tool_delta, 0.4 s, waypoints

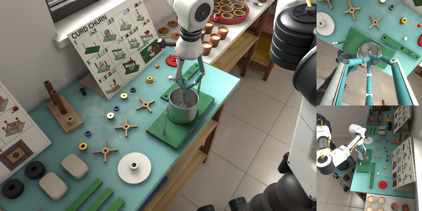R 89 585 584, -1 100 1, 62 0 79, 2, tips 0 -2 199, 8 4 199, -10 6 199. Base. Camera 1556, 0 76 65, 100 0 0

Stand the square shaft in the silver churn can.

R499497511497501503498t500502499i488498496m512497495 B500500500
